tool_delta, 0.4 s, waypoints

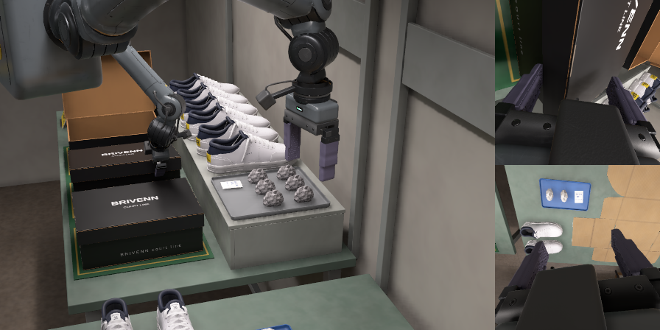R 110 482 1067, 0 100 0, 52 0 -85, 94. L -295 851 1915, -19 72 66, -20 -69 69, 94. Base. Camera 1004, 0 42 91, 100 0 0

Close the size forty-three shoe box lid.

R500500500 L500491513500500500499 B500500500
